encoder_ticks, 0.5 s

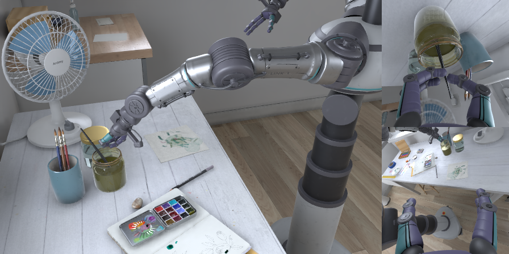R joints 146 59 37 123 -25 -34 53, 303 -100 302, 17 79 -59, 87 -40 -28, 83, tips 0 -50 96, 8 49 97, -8 49 97. L joints 104 43 21 51 138 20 69, 485 439 125, 57 19 -80, 7 96 28, 4, tips 0 8 83, 8 -4 84, -8 -11 85. Torso joints 314. Camera -75 982 651, 43 -73 -53, -87 -50 -1
3714,2724,2470,3453,1766,1662,2655,83,0,-50,96,8,49,97,-8,49,97,3231,2538,2290,2631,3618,2276,2838,4,0,8,83,8,-4,84,-8,-11,85,314

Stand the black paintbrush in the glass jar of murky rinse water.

3714,2724,2471,3453,1766,1662,2655,83,0,-50,96,8,49,97,-8,49,97,3567,2492,1965,3006,3539,2139,3029,44,0,29,85,8,-28,86,-8,-32,88,314
